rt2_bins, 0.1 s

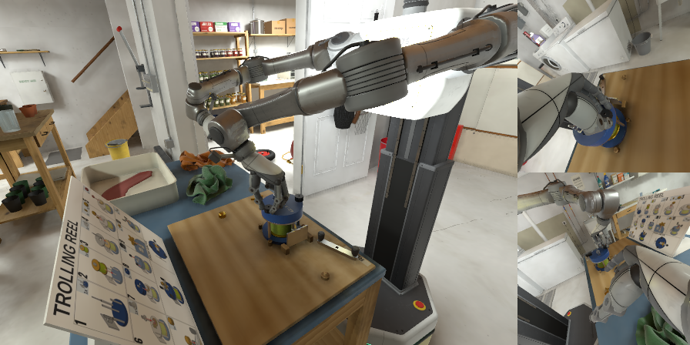R 538 -292 211, -71 41 -57, 50 87 0, 62, tips 10 -3 134, 16 103 135, 7 47 80, -11 43 71. L 594 60 131, 0 0 -100, 70 -71 0, 16, tips 16 -33 134, 27 -64 135, 6 -68 136, -11 -47 60. Base. Camera 852 558 498, -39 -82 -43, -89 44 -4

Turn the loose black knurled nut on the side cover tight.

0 128 128 128 128 128 128 135 128 131 128 128 125 128 128 128 128 128 128 128 128 128 128 128 128 128 214 128 128 128 128 128 128 128 128 128 128 128 128 128 128 128
